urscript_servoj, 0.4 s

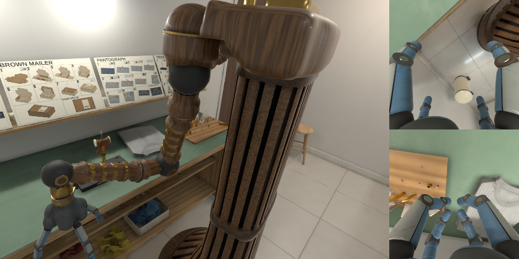R joints 63 95 -124 124 67 -62 25, 523 -351 161, 7 -8 -99, 73 68 -1, 28, tips 0 -24 179, 24 0 179, 0 24 179, -24 0 179. L joints -46 21 114 123 -21 -113 12, 305 548 67, 0 0 -100, 0 -100 0, 195, tips 0 110 179, 110 0 179, 0 -110 179, -110 0 179. Torso joints 473. Base. Camera -283 774 791, 47 -76 -45, -82 -56 10
servoj([1.1000, 1.6560, -2.1687, 2.1687, 1.1691, -1.0808, 0.4312]) # right
rq_move(219) # right
set_thumb([0.000, -0.024, 0.179]) # right
set_index([0.024, 0.000, 0.179]) # right
set_middle([0.000, 0.024, 0.179]) # right
set_ring([-0.024, 0.000, 0.179]) # right
servoj([-0.8023, 0.3641, 1.9963, 2.1464, -0.3582, -1.9658, 0.2076]) # left
rq_move(0) # left
set_thumb([0.000, 0.110, 0.179]) # left
set_index([0.110, 0.000, 0.179]) # left
set_middle([0.000, -0.110, 0.179]) # left
set_ring([-0.110, 0.000, 0.179]) # left
set_torso([0.473])
set_base([0.000, 0.000, 0.0000])

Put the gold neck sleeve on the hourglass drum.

servoj([1.2209, 1.6245, -2.2594, 2.0806, 1.0911, -0.9961, 0.3789]) # right
set_middle([0.000, 0.023, 0.179]) # right
servoj([-0.8001, 0.3624, 1.9901, 2.1507, -0.3592, -1.9717, 0.2091]) # left
set_torso([0.471])
